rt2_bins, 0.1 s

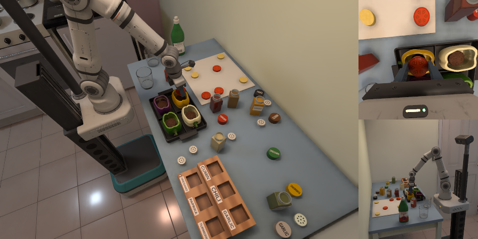R 439 -168 102, 16 -1 -99, -5 -100 0, 51. Base. Camera 195 -772 787, 19 53 -83, 90 -43 -7

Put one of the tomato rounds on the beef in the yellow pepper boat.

0 128 128 128 128 128 128 138 128 128 128
